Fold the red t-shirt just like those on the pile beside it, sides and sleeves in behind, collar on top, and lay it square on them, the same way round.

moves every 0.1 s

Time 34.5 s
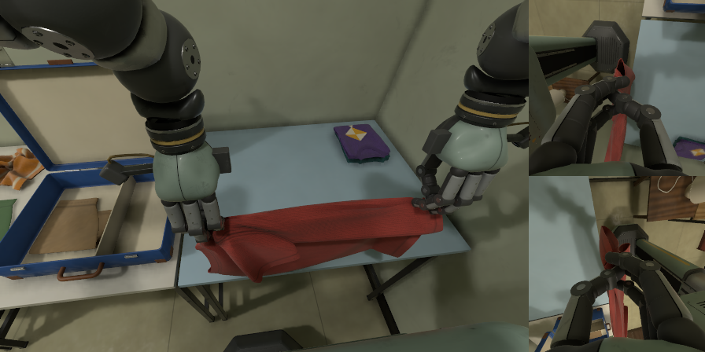C549 R569578305502598481512481403000t500502640i523494641m500512649r477497643e620499266 L476578293503598481488519597000t500496641i523508641m500487650r477507641e403490276 E493549

hold
hold
hold
hold
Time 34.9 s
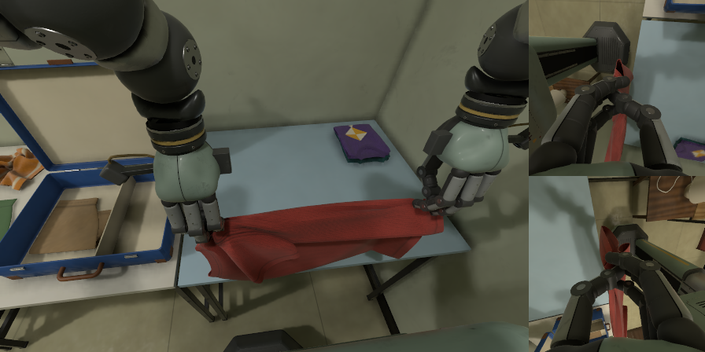C549 R569579304502598481512481403000t500502640i523494641m500512649r477497643e621499266 L476578293503598481488519597000t500496641i523508641m500487650r477507641e403490276 E493549

hold
hold
hold
hold
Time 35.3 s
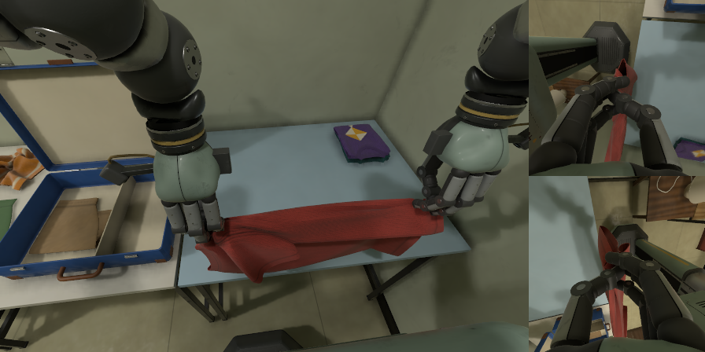C549 R569579304502598481512481403000t500502640i523494641m500512649r477497643e621499266 L476578293503598481488519597000t500496641i523508641m500487650r477507641e403490276 E493549

hold
hold
hold
hold
